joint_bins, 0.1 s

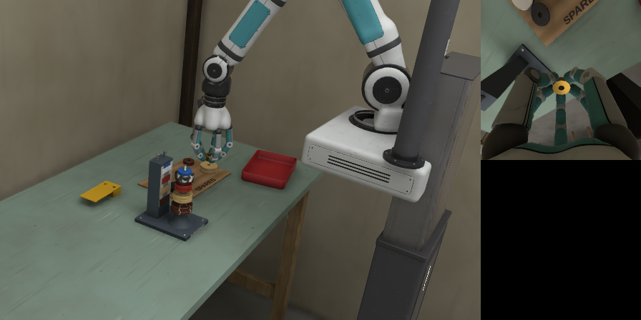R joints -18 26 124 1 30 -162, 466 137 171, 0 0 -100, -100 0 0, 26, tips 0 -20 146, 20 -6 146, 13 17 146, -12 17 146, -19 -6 146. Torso joints 788. Camera -268 1315 789, 43 -80 -41, -85 -52 12

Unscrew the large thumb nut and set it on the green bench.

133 138 127 130 120 126 18 128 128 128 128 128 128 128 128 128 128 128 128 128 128 128 128
